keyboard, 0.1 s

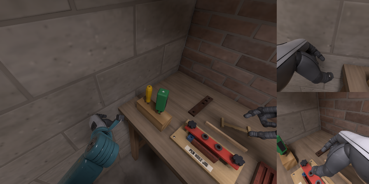R 344 335 199, -65 71 25, 36 0 93, 32, tips 15 14 124, 15 79 125, 7 43 74. L -127 468 304, 30 70 64, 90 0 -43, 25, tips 15 -19 124, 15 -75 125, 6 -43 74. Base. Head 0 45. Camera 1440, 0 70 71, 100 0 0

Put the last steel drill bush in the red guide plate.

R> r1
